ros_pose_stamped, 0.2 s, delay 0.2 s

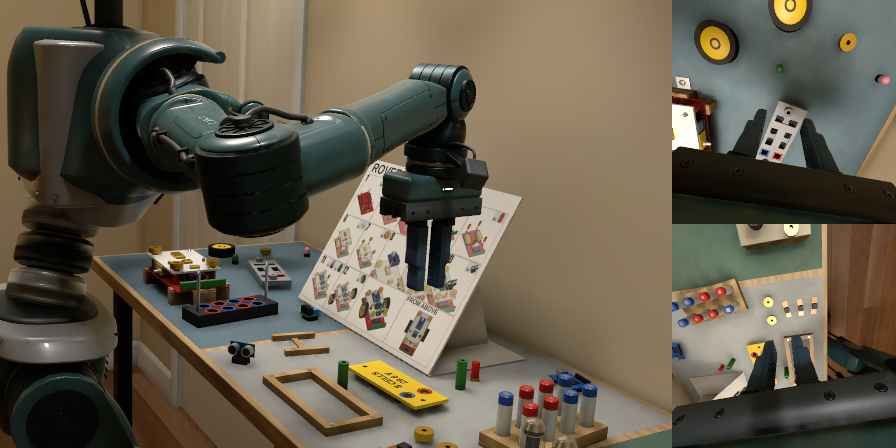R 279 -420 220, 0 0 -100, -100 -10 0, 19. L 441 439 117, 1 -1 -100, 100 -7 1, 42. Base. Camera -278 -1185 471, 49 85 -20, 87 -49 5
right_pose: {position: {x: 0.2794, y: -0.4202, z: 0.2204}, orientation: {x: -0.740, y: 0.672, z: 0.001, w: 0.002}}
right_gripper: {position: 0.0195}
left_pose: {position: {x: 0.4411, y: 0.4386, z: 0.1174}, orientation: {x: 0.732, y: 0.681, z: 0.001, w: 0.004}}
left_gripper: {position: 0.0422}
base: {forward: 0.0000, left: 0.0000, turn_left: 0.000}

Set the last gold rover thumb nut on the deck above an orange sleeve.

right_pose: {position: {x: 0.2794, y: -0.4203, z: 0.2204}, orientation: {x: -0.740, y: 0.672, z: 0.001, w: 0.002}}
left_pose: {position: {x: 0.4815, y: 0.4877, z: 0.1046}, orientation: {x: 0.464, y: 0.886, z: 0.000, w: 0.003}}
base: {forward: -0.0001, left: 0.0001, turn_left: 0.000}
